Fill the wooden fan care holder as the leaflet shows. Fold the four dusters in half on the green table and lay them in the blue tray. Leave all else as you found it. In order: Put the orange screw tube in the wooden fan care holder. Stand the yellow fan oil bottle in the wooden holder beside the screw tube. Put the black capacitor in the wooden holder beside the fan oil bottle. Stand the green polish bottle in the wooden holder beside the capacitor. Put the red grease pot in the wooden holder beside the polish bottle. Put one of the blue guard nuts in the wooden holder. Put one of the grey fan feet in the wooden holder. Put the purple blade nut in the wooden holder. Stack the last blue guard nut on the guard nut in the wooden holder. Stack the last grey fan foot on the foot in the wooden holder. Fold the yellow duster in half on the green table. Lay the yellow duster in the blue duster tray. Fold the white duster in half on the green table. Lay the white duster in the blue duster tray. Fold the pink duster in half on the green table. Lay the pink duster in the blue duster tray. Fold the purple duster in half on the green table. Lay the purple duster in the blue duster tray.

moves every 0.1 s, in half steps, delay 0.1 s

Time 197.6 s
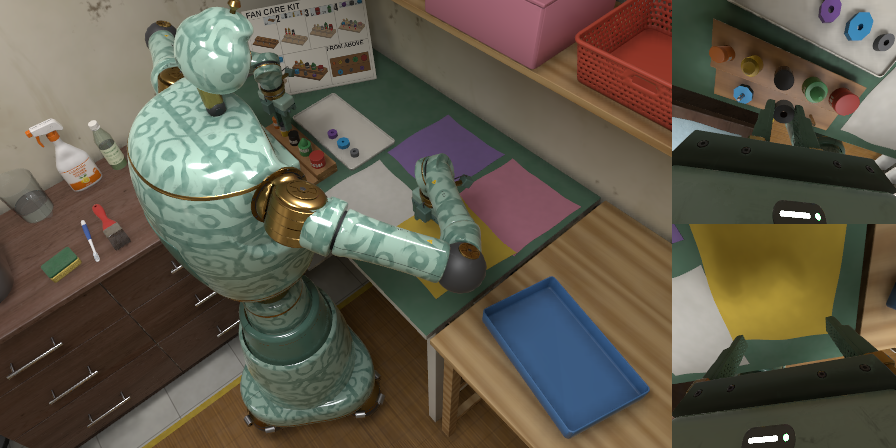C552 R523785457499600500560501420110e528716385 L418781562501600500572500430026e352700573

L473522466498504500500
L487530482
L495530493
L498518500
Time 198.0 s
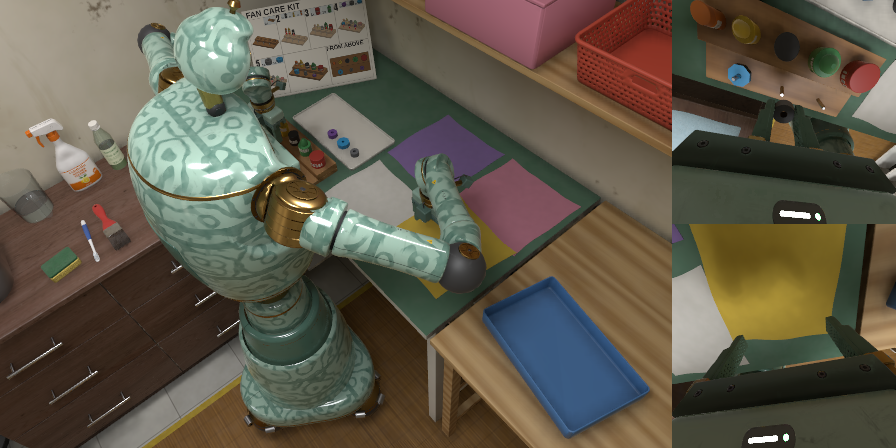C552 R523785457499600500560501420110e528716385 L412786554501600500569499428026e348701571

hold
hold
hold
hold
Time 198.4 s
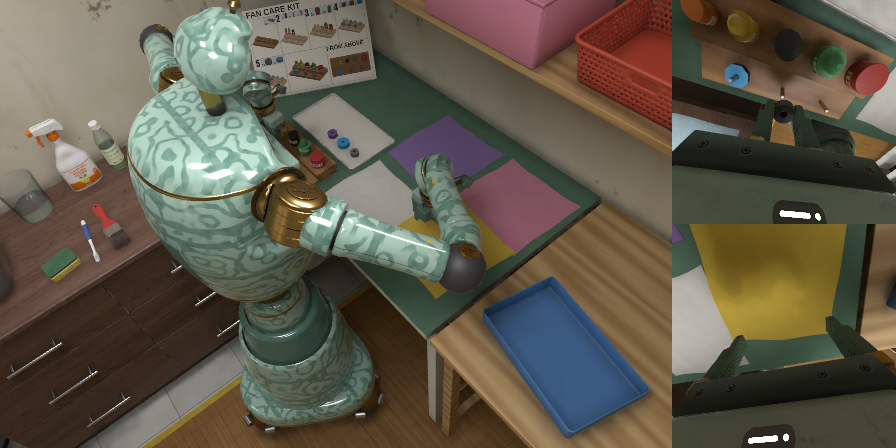C552 R523785457499600500560501420110e528716385 L412788554501600500569499428026e349702572

hold
L500512500
L500526502
L498534502
L498536500
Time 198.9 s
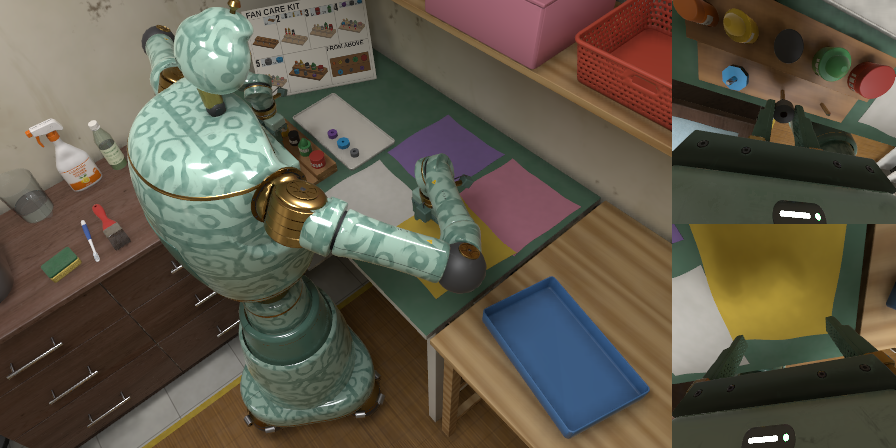C552 R523785457499600500560501420110e528716385 L412792555501600500569499428026e350703572

L500528500
L500518498
L500508498
hold
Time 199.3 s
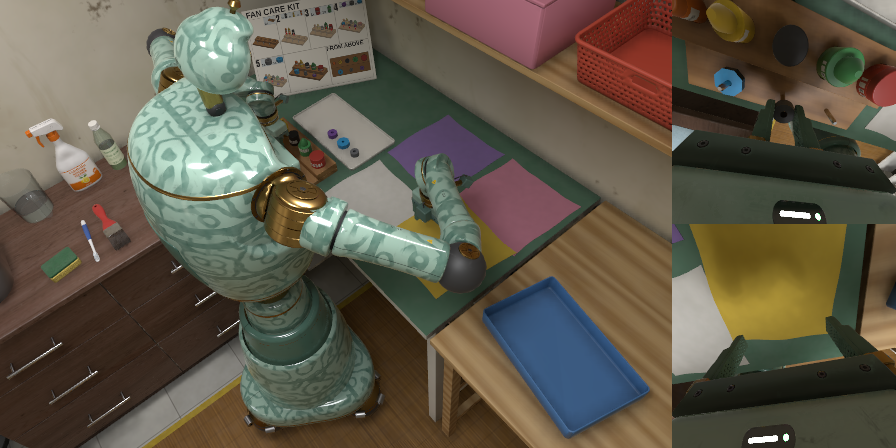C552 R523785457499600500560501420110e528716385 L412797555501600500569499428026e352705572

L498500500
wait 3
L498502502
L498506502
L498510500
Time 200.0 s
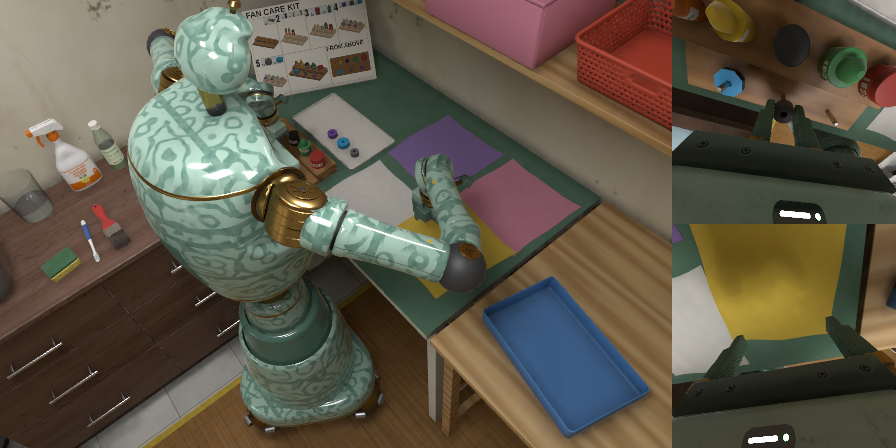C552 R523785457499600500560501420110e528716385 L411798555501600500569499428026e352705572

L500516500
L500522500
L500524498
L498524498
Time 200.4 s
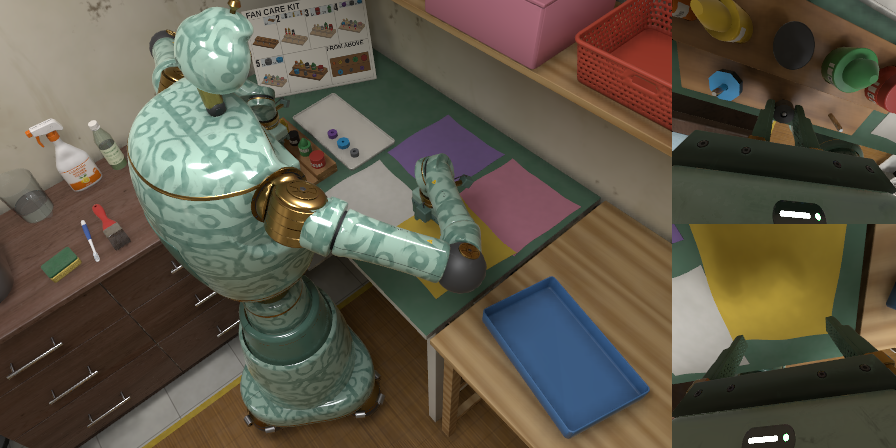C552 R523785457499600500560501420110e528716385 L411803555501600500569499428026e354708573

L498526500
L500526500
L500518500
hold
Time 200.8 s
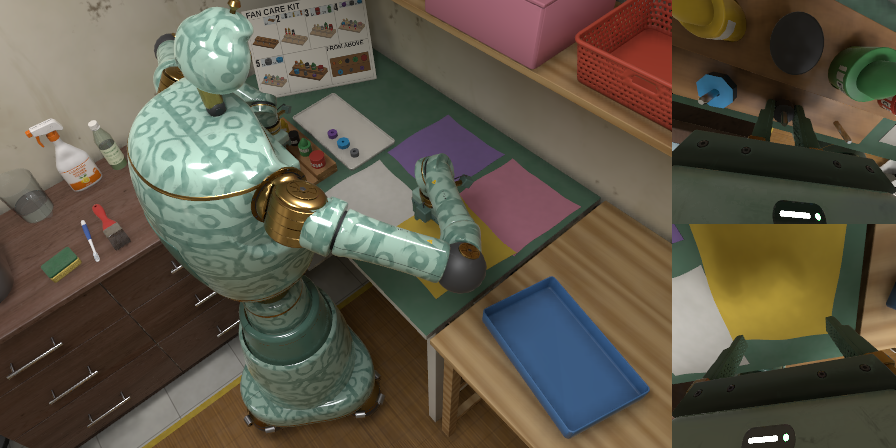C552 R523785457499600500560501420110e528716385 L411808555501600500569499428026e356710573

hold
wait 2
L500498500500500500517
hold
hold
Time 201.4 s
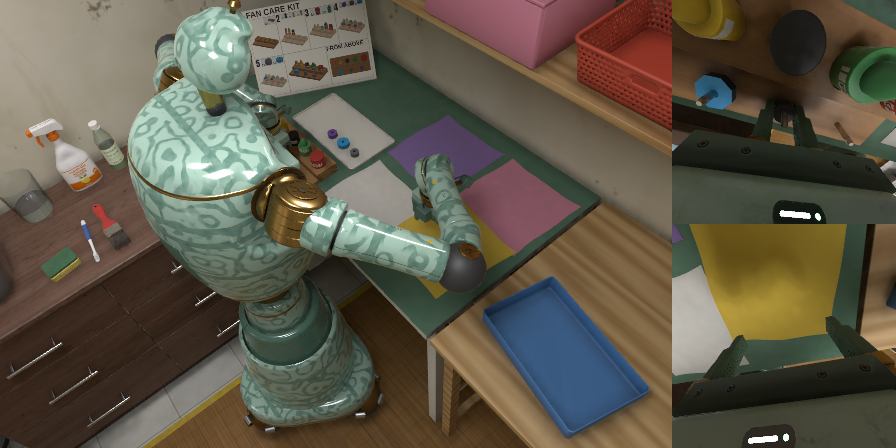C552 R523785457499600500560501420110e528716385 L411808555501600500569499428043e356710573

hold
L500500500
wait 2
L500480500
L500456500
L498434500
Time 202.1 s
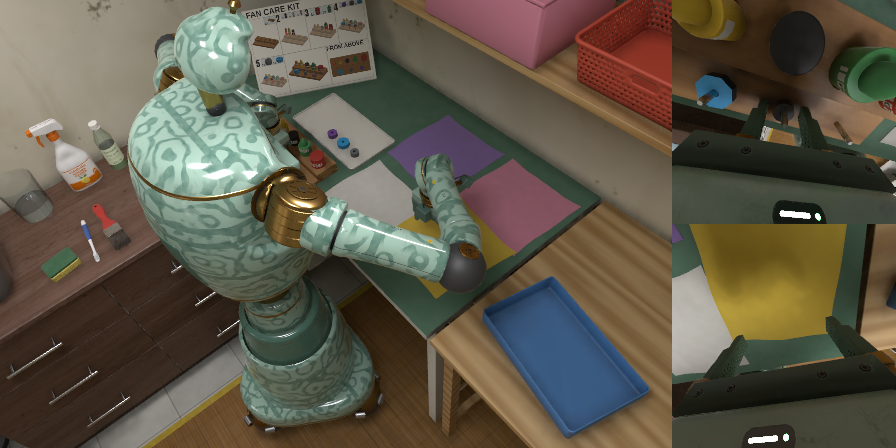C552 R523785457499600500560501420110e528716385 L411805555501600500569499428043e354708573

L498422500
L502418500
L508422503
L524442516500496502500
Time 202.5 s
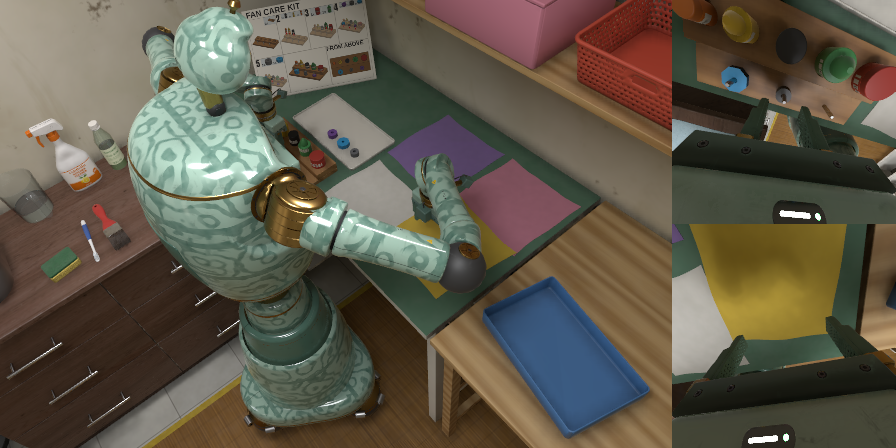C552 R523785457499600500560501420110e528716385 L411791555501600500569499428043e349702572

L543464527500492502500
L561484538500488502500e549508522
L570494545500486500500e559508523
L572498545500486500500
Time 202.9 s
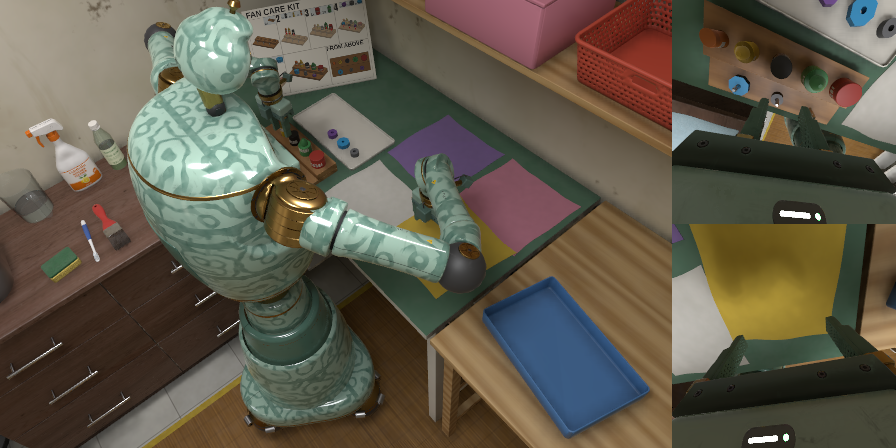C552 R523785457500600500560501420110e528716385 L420782560500600500573500432043e354702574

L572500545500486500500
L572500545502486500500
L572498545502486500500
L572498545500486500500
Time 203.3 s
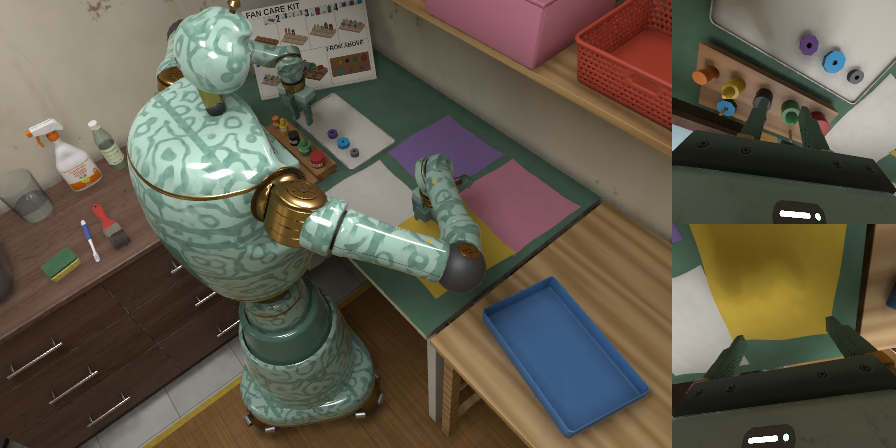C552 R523785457500600500560501420110e527716385 L436782570500600500580500440043e368705578

L568504543500486500500
L553520534502490498500
L537538526502492498500
L518562513
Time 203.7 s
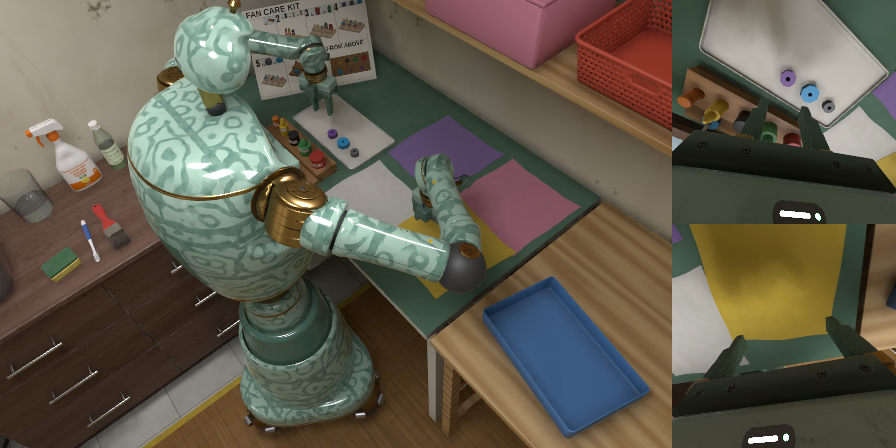C552 R523785457500600500560501420110e528716385 L450784579499600500585501448043e382707578

L506578503
L498580500
L496570499
L496554497
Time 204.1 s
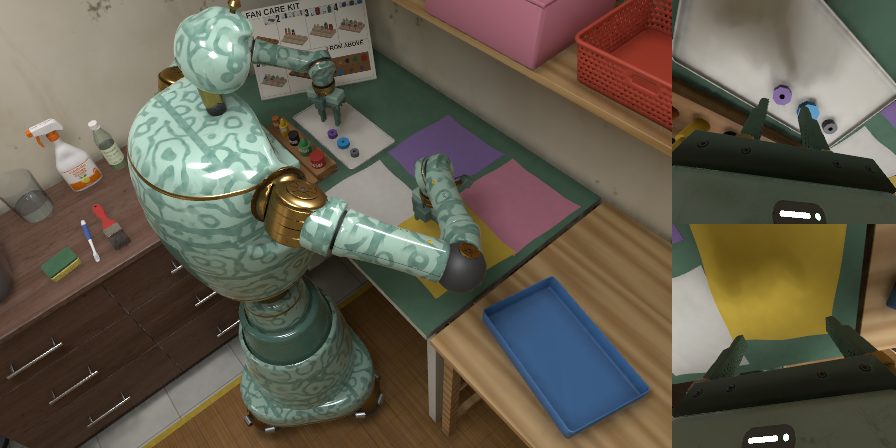C552 R523785457499600500560501420110e527716385 L453799581499600500586501450043e387715576

L498540498
L500532498
L498526500
L498514500
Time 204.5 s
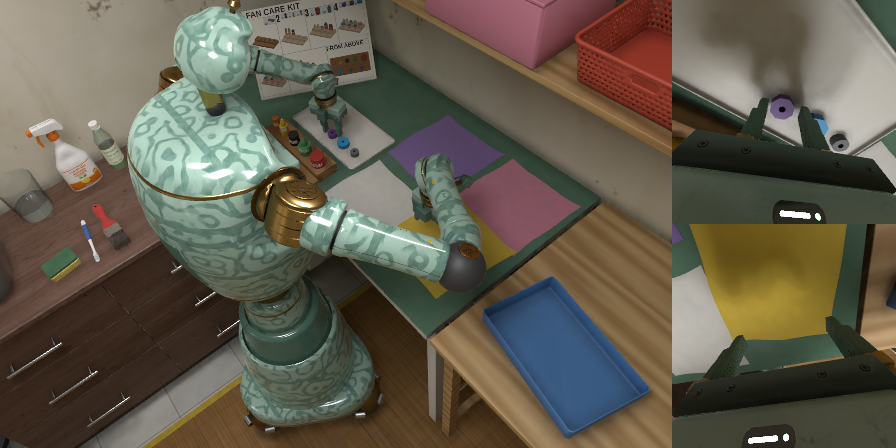C552 R523785457499600500560501420110e527716385 L453809581499600500586501449043e390720575

hold
hold
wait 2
L500500500500500500496
hold
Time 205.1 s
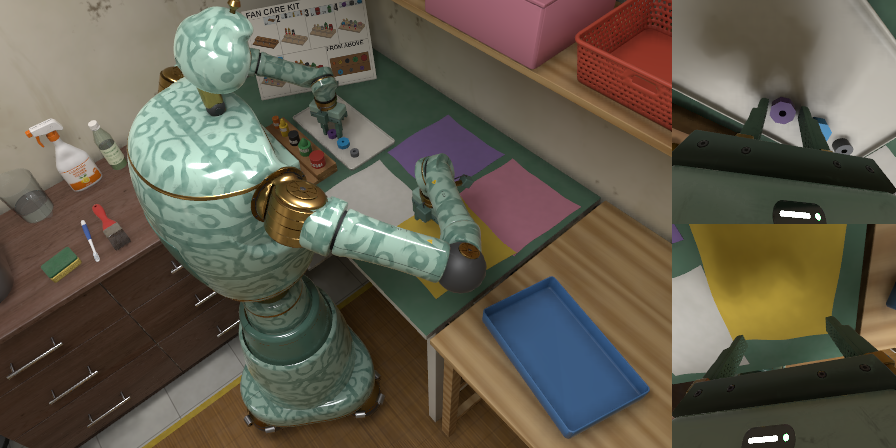C552 R523785457499600500560501420110e527716385 L452811581500600500586500449043e390721574

L500498500500500500496
hold
L498498500500500500496
hold
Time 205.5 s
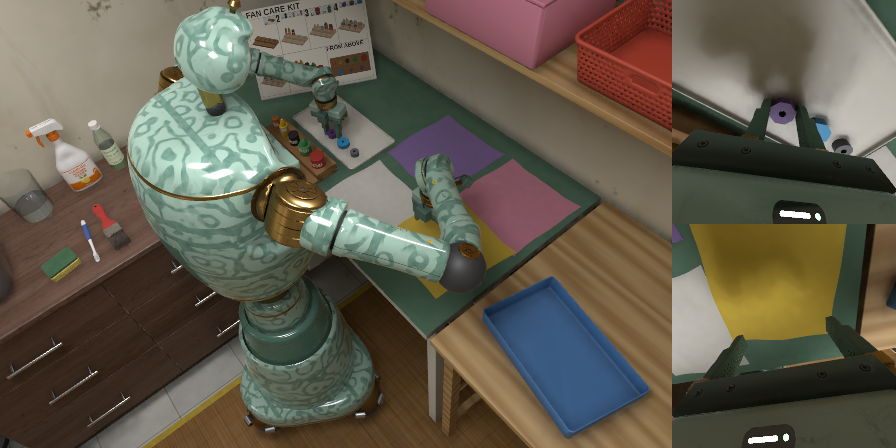C552 R523785457499600500560501420110e527716385 L453811581500600500586500449035e390721574

L500500498500500500496
hold
hold
hold
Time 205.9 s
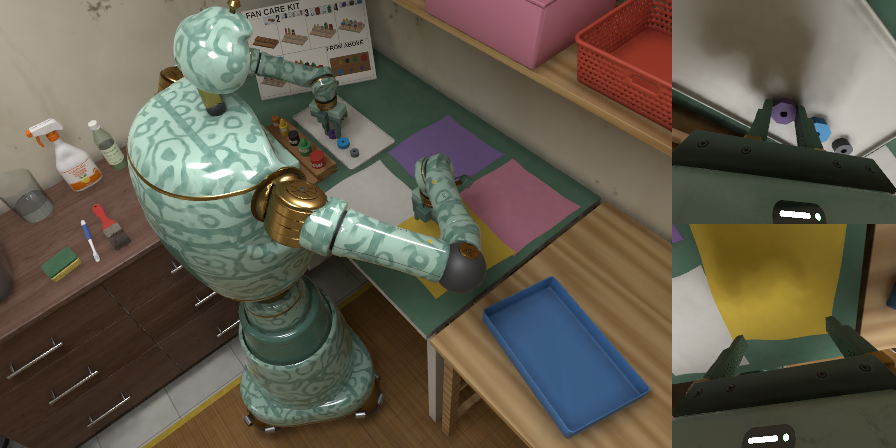C552 R523785457499600500560501420110e527716385 L453811581499600500586501450031e390721574

L500480500
L500458500
L500438502
L498424502
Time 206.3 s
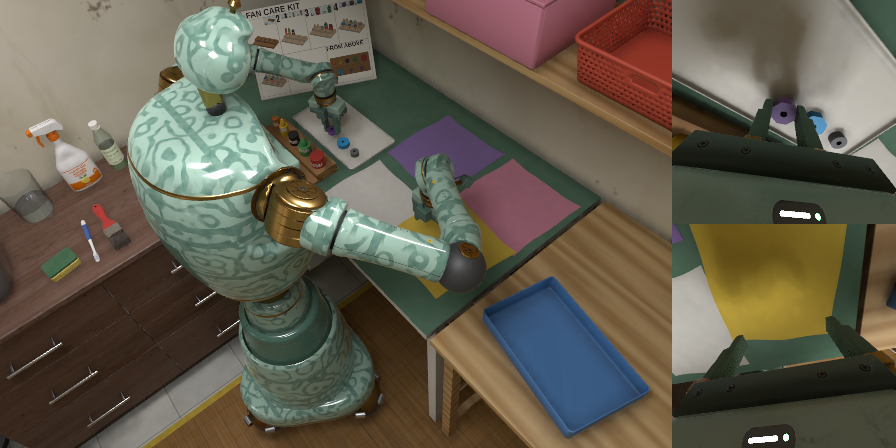C552 R523785457499600500560501420110e527716385 L453805581500600500586500449031e389719575

L498418500
L498418498
L494430489500502500500
L485444476500504500500
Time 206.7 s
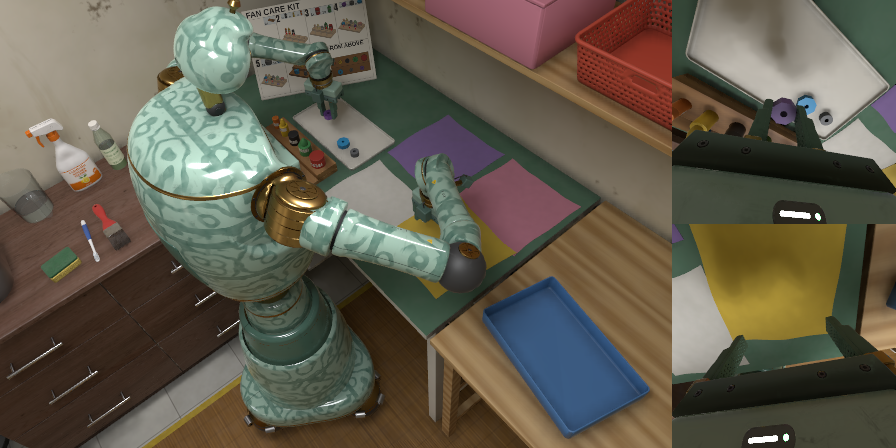C552 R523785457499600500560501420110e527716385 L452787581500600500586500449031e385710578

L474466458500508500500
L464484444498510502500
L458496433498512502500
L456500431500512500500
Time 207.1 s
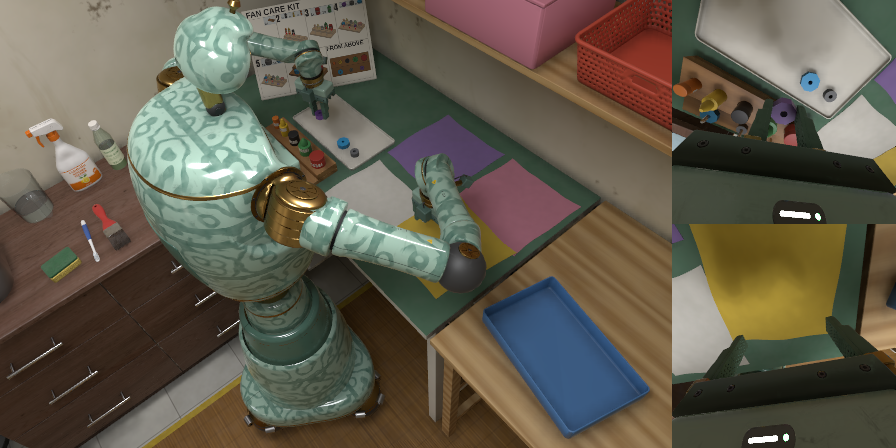C552 R523785457499600500560501420110e527716385 L445781569500600500582500443031e377706579

L454500428500512500500
L456500429498512500500
L456500429498514500500
L456500431498514500500
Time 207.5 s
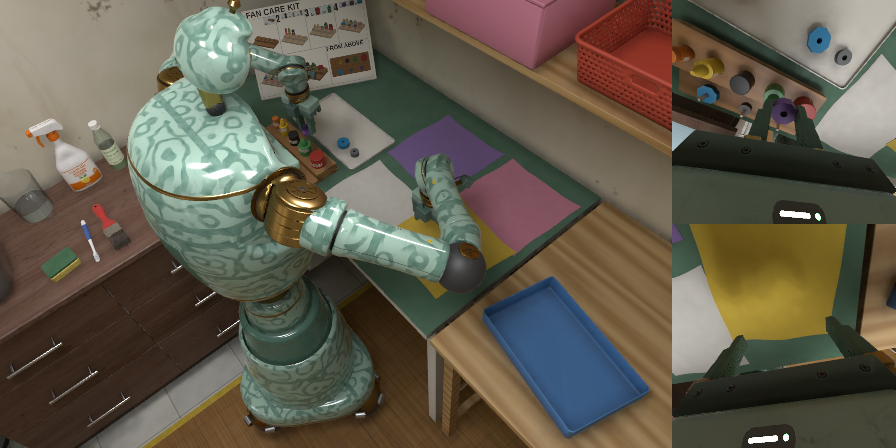C552 R523785457499600500560501420110e527716385 L436781556500600500577500437031e372706578

L456500433500512502500
L459502435500512502500
L466512446500510500500
L476524460498506500500
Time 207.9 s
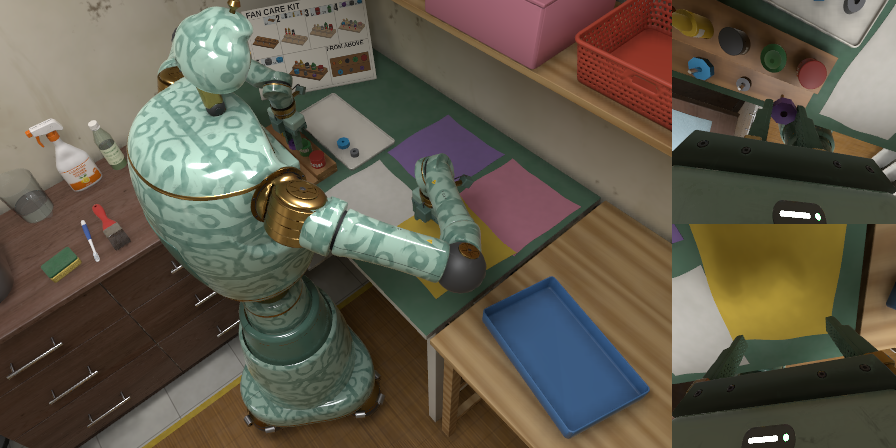C552 R523785457499600500560501420110e527716385 L427782542500600500571500430031e368707577

L487530478
L497530493
L500518500
hold
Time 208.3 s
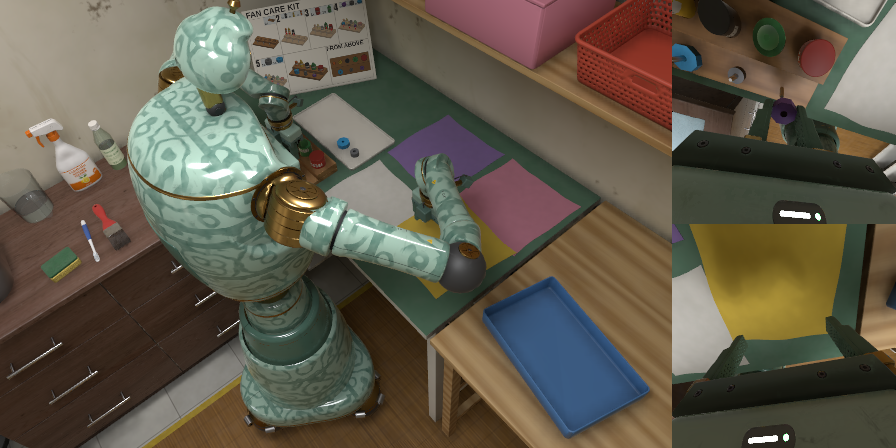C552 R523785457499600500560501420110e527716385 L425788538500600499570500428031e369710576

hold
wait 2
L496512501
L493526503
L495534503
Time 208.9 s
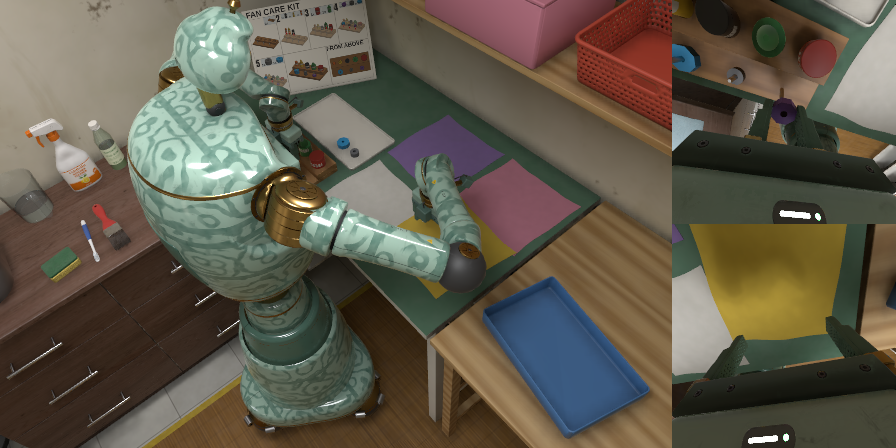C552 R523785457499600500560501420110e527716385 L425789538500600500570500428031e368711576

L498536500
L500530500
L500520500
L500508498
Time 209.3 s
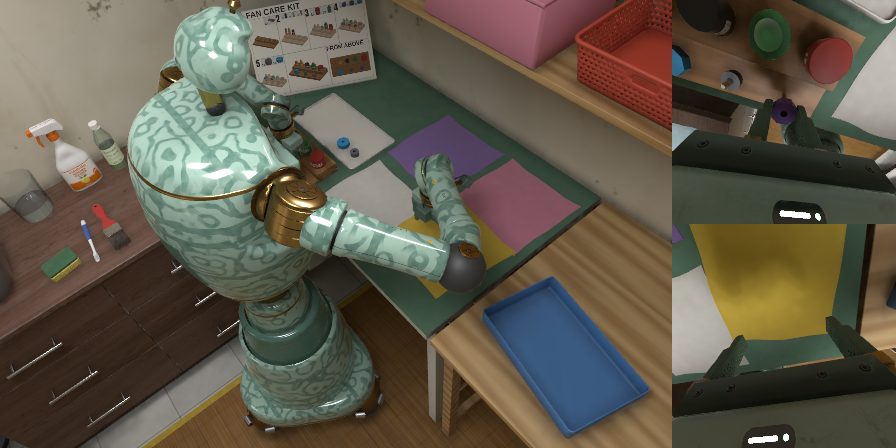C552 R523785457499600500560501420110e527716385 L424797538500600500570500428031e369714575

L498502498
hold
hold
L500500500
L500502500
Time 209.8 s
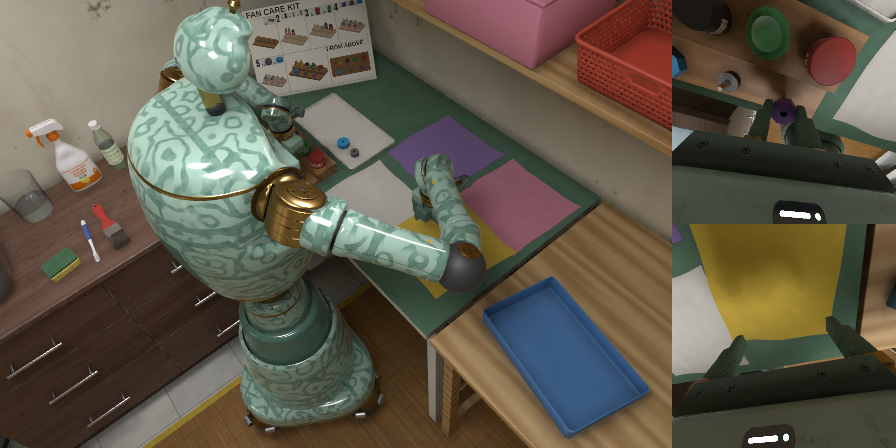C552 R523785457499600500560501420110e527716385 L424798538500600500570500428031e369715575

L500506500
L500510500
L500516500
L500520500
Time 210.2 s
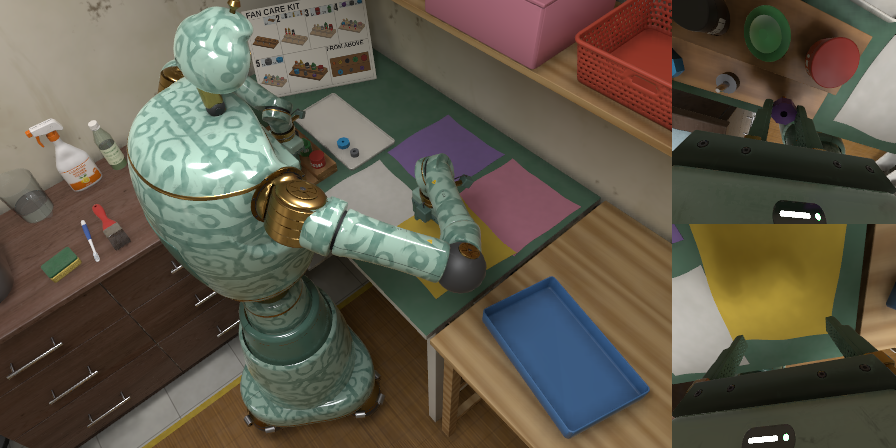C552 R523785457499600500560501420110e527716385 L424800538500600500570500428031e370716575

L500524500
L498526500
L500526500
L500524500
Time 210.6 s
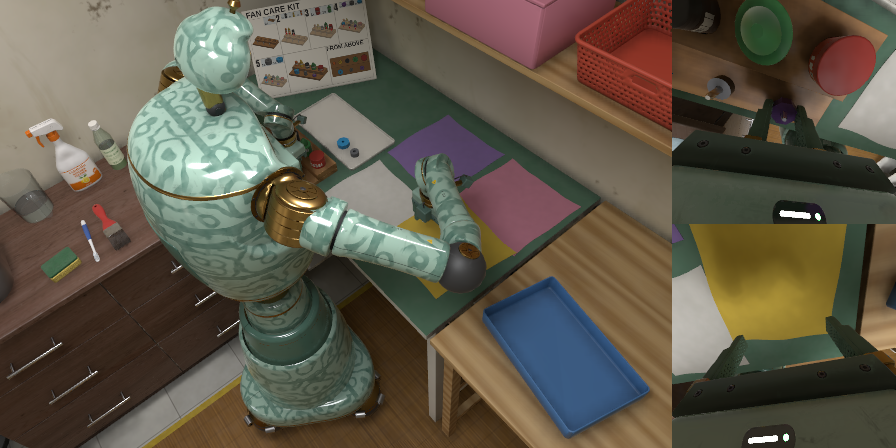C552 R523785457499600500560501420110e527716385 L424805538500600500570500428031e371718575

L500516498
hold
hold
hold
L500498500500500500520
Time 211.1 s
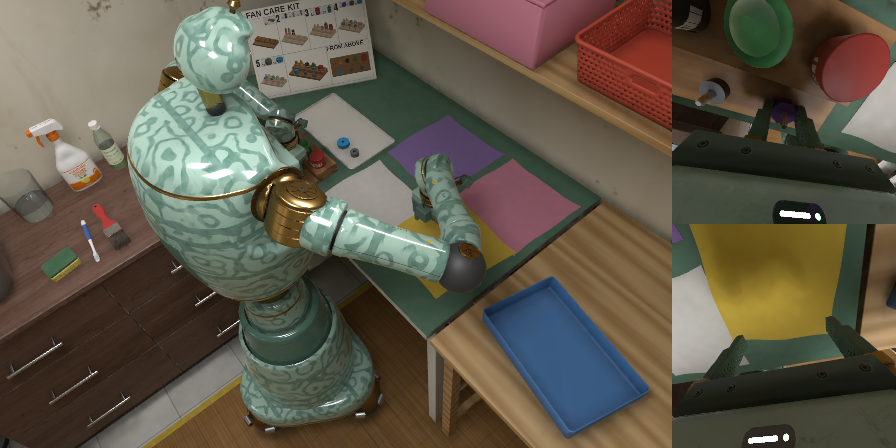C552 R523785457499600500560501420110e527716385 L424808538500600500570500428031e372720574

hold
hold
hold
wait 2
L498480500
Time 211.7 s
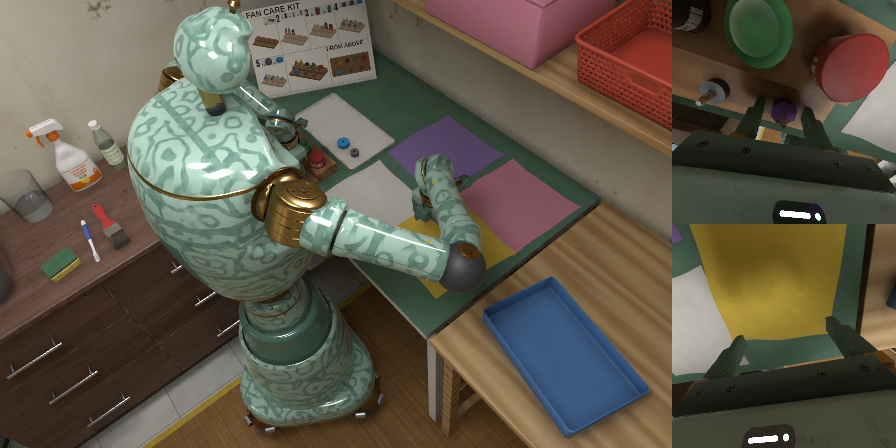C552 R523785457499600500560501420110e527716385 L424808538500600500570500428051e372720574

L498458500
L500436500
L500422500
L502418502
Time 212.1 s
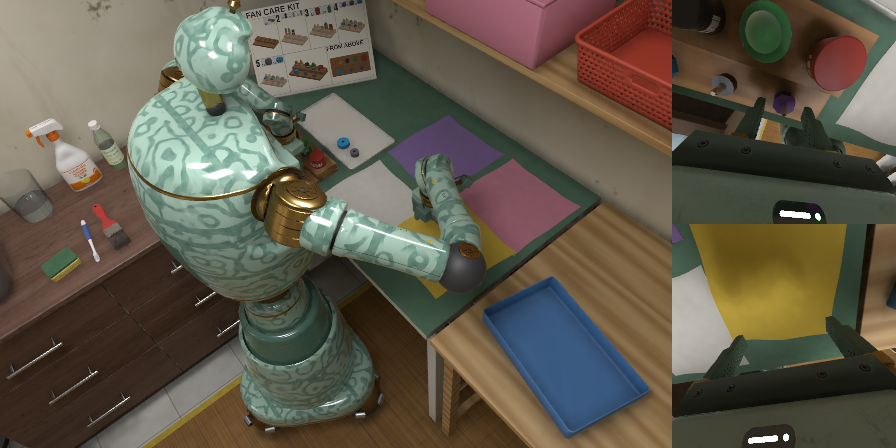C552 R523785457499600500560501420110e527716385 L424797538500600500570500428051e369713576

L505422505
L519440519500496500500
L538464532500492500500
L554484545500488502500
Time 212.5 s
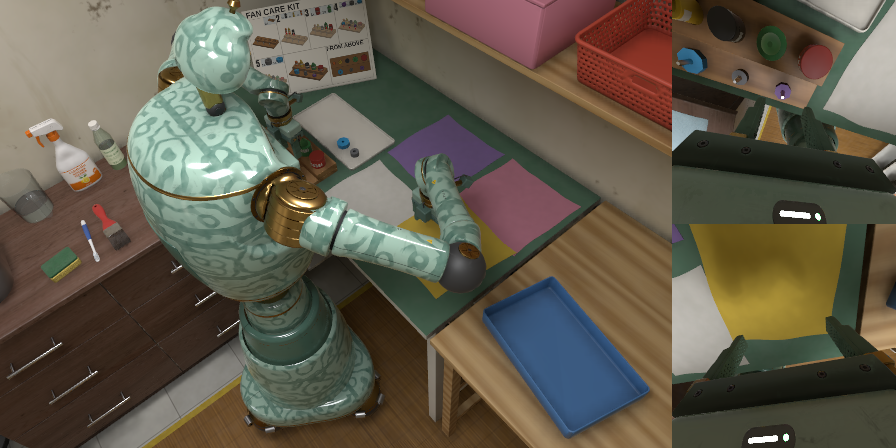C552 R523785457500600500560501420110e527716385 L426784540501600500570499429051e368708577

L563494552500488500500
L565498554500486500500
L564500556502486500500
L566500557502486500500
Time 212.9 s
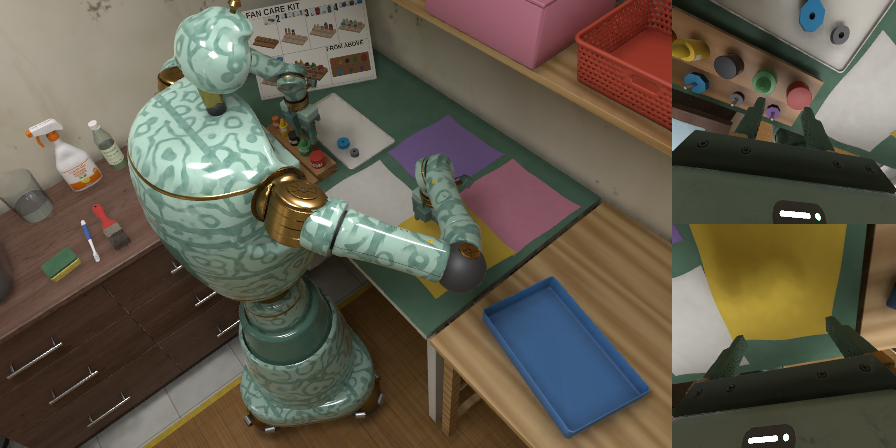C552 R523785457499600500560501420110e528716385 L439782551500600499577500436051e375708578

L565500554500486498500
L565498554500486498500
L561502552502488498500
L548520542502490500500
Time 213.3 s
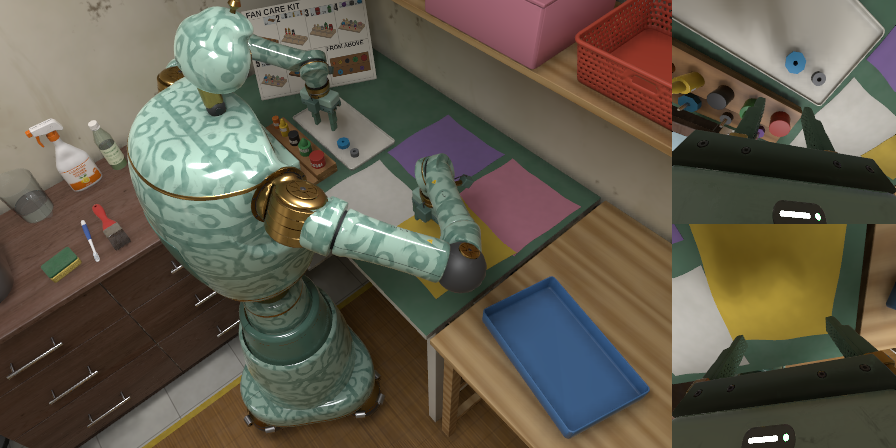C552 R523785457500600500560501420110e528716385 L453782563500600500583500444051e385709578

L532540527500492500500
L516564515
L503578505
L498578498
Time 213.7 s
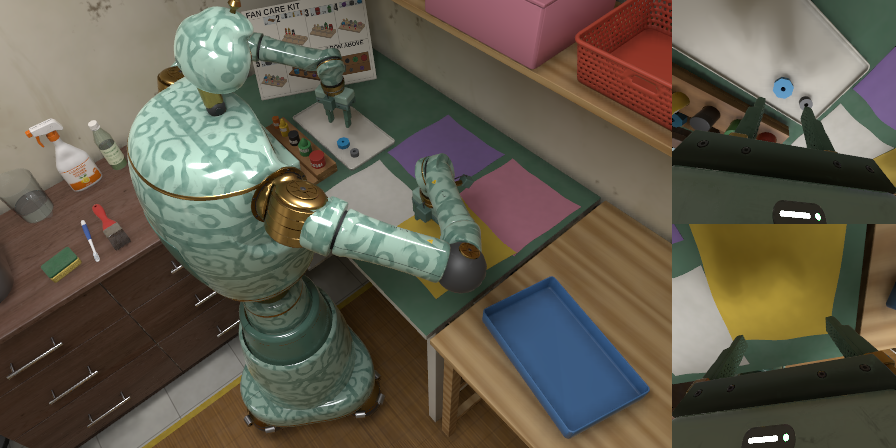C552 R523785457500600500560501420110e528716385 L462790569499600499586500449051e394713576

L496570497
L498556498
L498540498
L498530500
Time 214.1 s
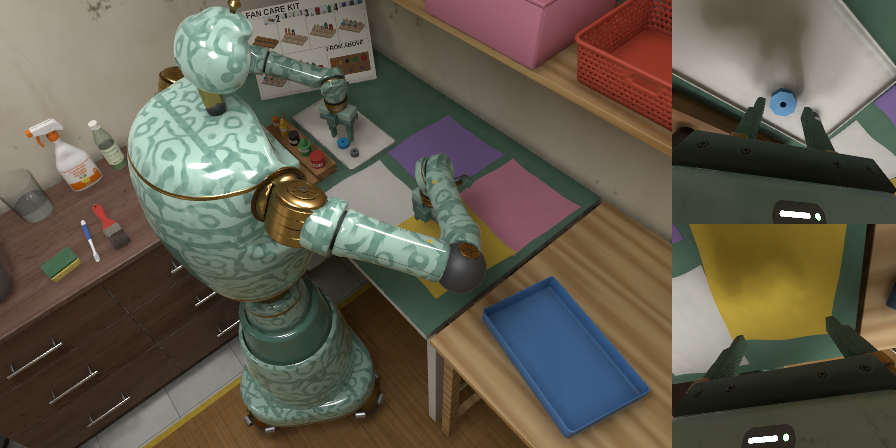C552 R523785457499600500560501420110e527716385 L461805569499600500586500449051e396721573

L498526500
L500516500
hold
hold
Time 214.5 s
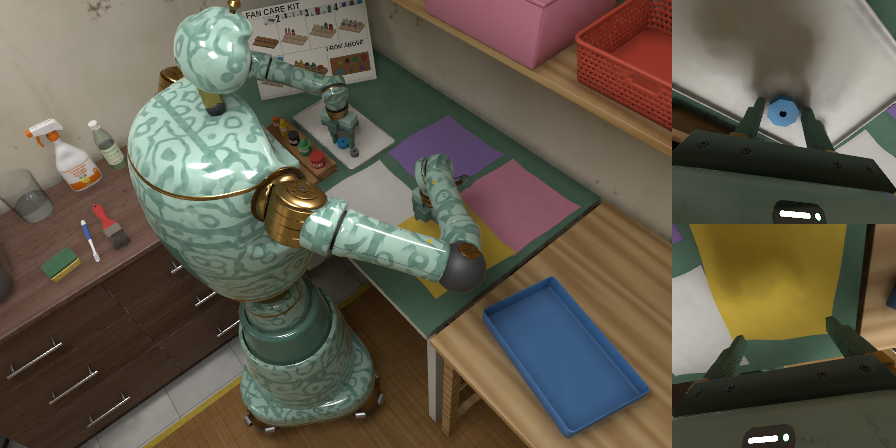C552 R523785457499600500560501420110e527716385 L461811569500600500586500449051e397724572

hold
hold
L500498498500500500496
hold
L498498500500500500496
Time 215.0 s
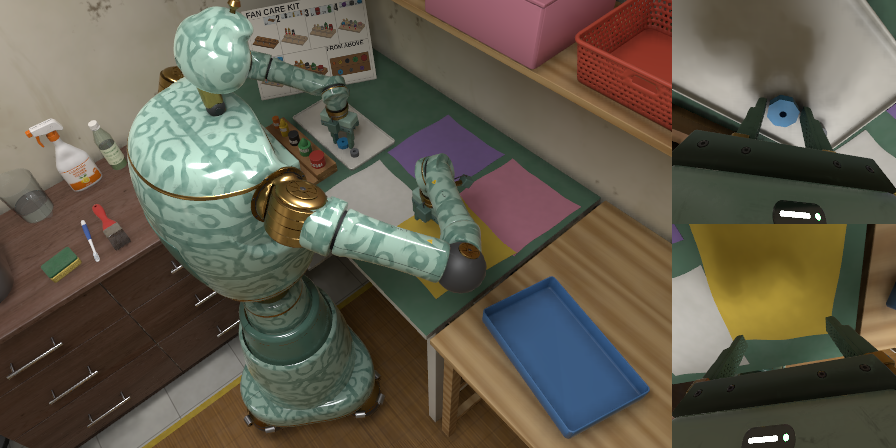C552 R523785457499600500560501420110e527716385 L461811569500600500586500449047e397724572

hold
L500500500500500500496
hold
L500500500500500500496
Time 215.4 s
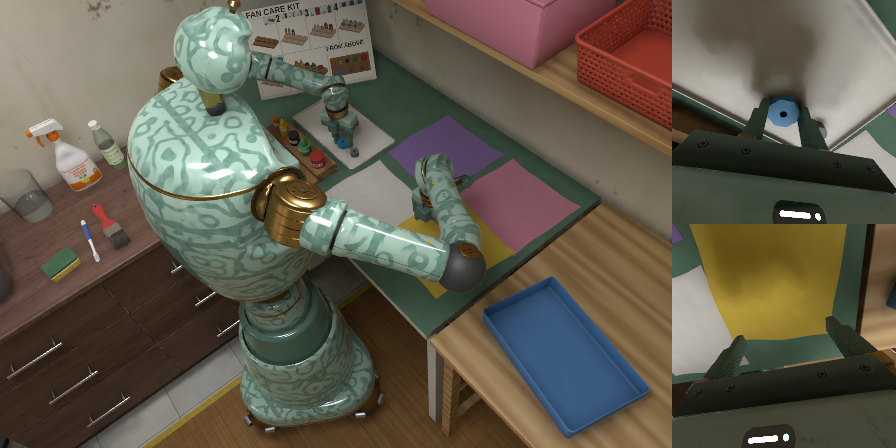C552 R523785457499600500560501420110e527716385 L461811569500600500586500449040e397724572

L498498500
hold
hold
L500500500500500500496
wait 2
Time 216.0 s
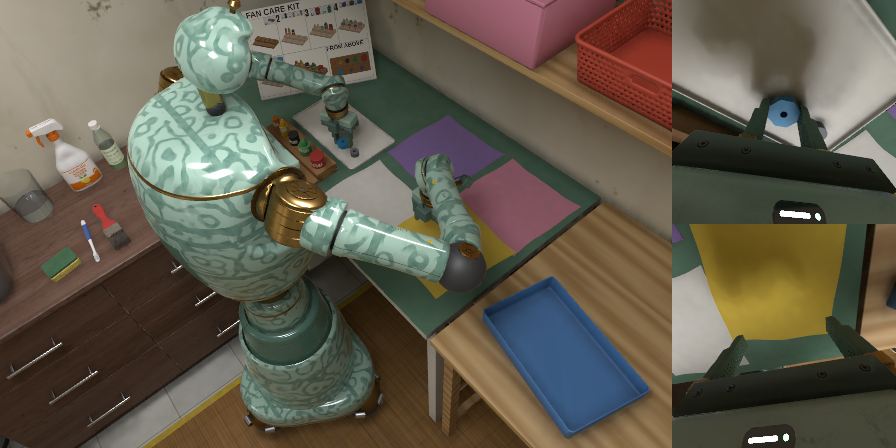C552 R523785457499600500560501420110e527716385 L461811569500600500586500449038e397724572

L500480498
L500458500
L500438500
L500424500
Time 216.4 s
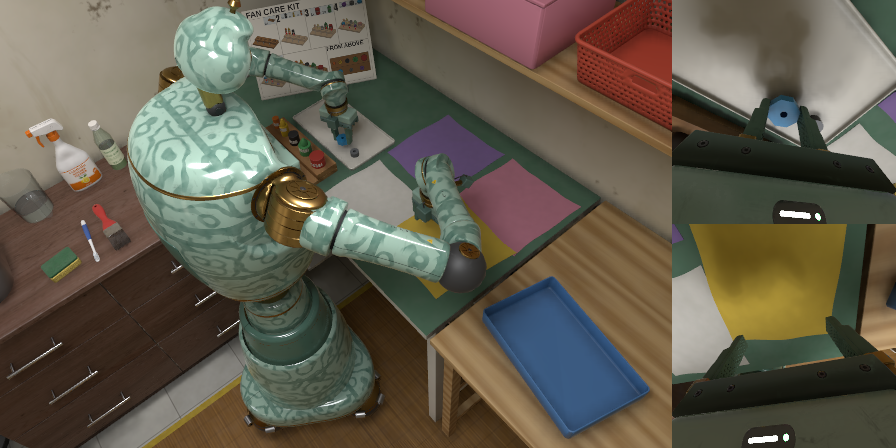C552 R523785457499600500560501420110e527716385 L461805569500600500586500449038e396721573

L500418500500500500500
L496418499
L486428500
L474444500500502500500
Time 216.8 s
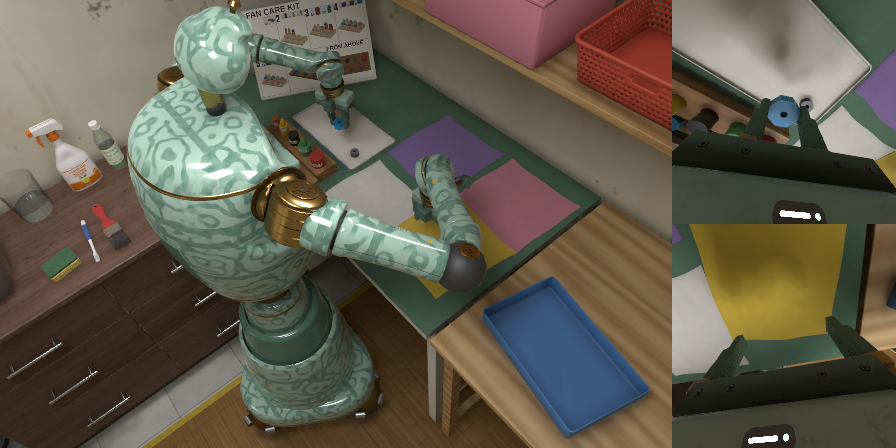C552 R523785457499600500560501420110e527716385 L461788569500600500586500449038e393712577

L453464501500506500500
L435482502500510500500
L423494503500510502500
L419500502500510502500
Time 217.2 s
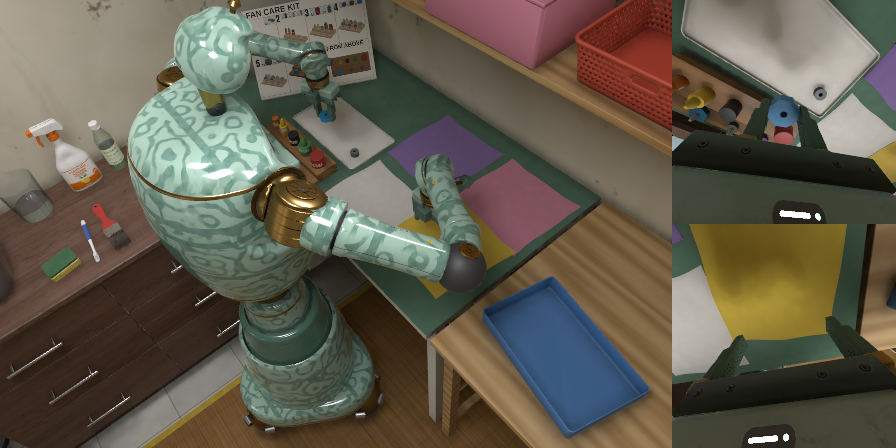C552 R523785457499600500560501420110e527716385 L450781570501600501583500445038e383707579

L419500502500510500500
L417500502500510500500
L417500502500510500500
L417500502500510502500
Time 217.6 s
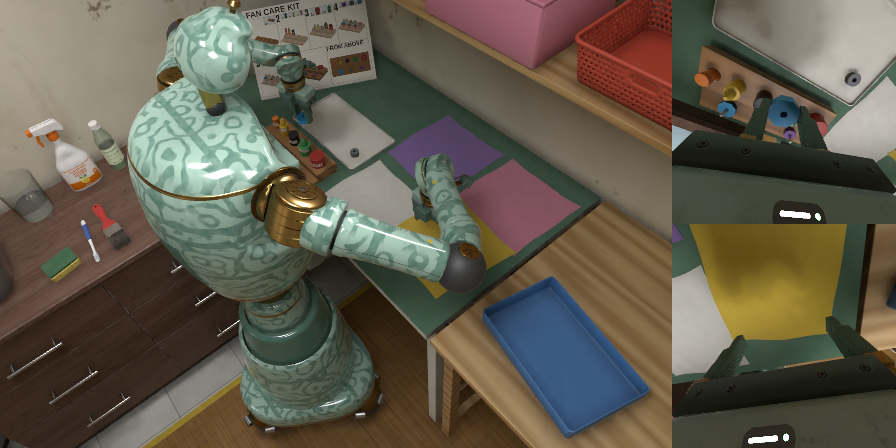C552 R523785457499600500560501420110e527716385 L432781570501600501579500439038e366704577

L419500504500510502500
L419500504500510500500
L417500502500510500500
L419500500500510500500
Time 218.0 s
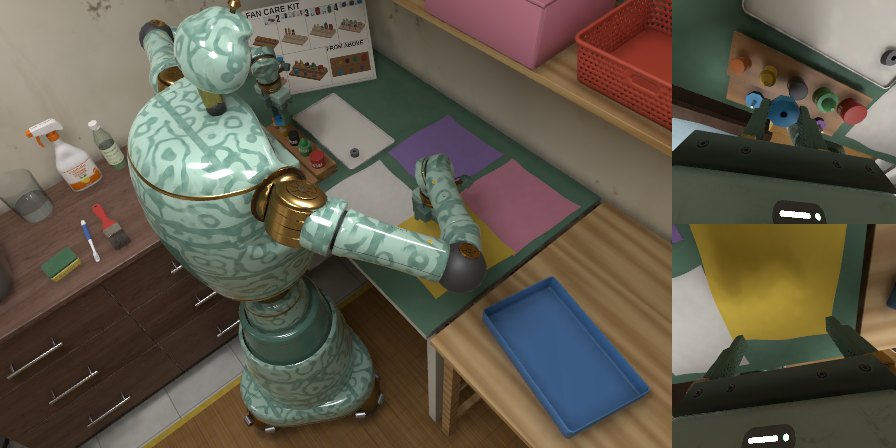C552 R523785457499600500560501420110e527716385 L412781571501600500573500432038e346697570

L431500502500508502500
L445504502500508502500
L465514501
L480522501
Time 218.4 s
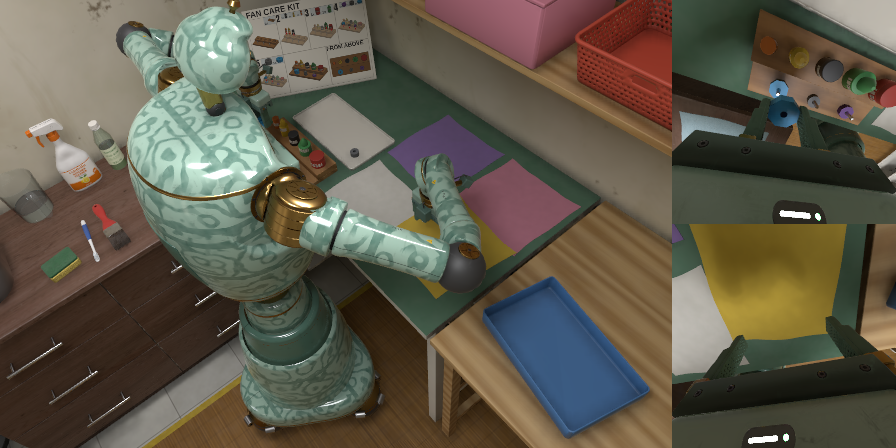C552 R523785457499600500560501420110e527716385 L400783571500600500570500428038e337694565

L490518500
hold
hold
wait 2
L500516500
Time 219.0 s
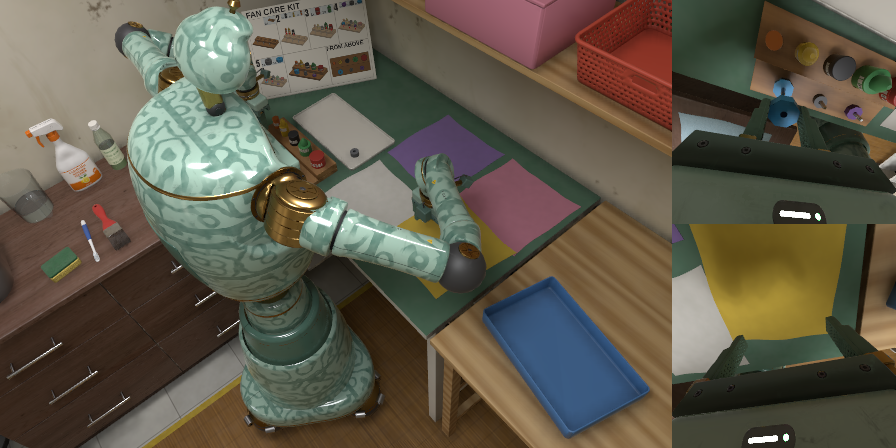C552 R523785457499600500560501420110e527716385 L399785571500600500570500428038e337694565

L498534500
L498546500
L498546500
L498538500
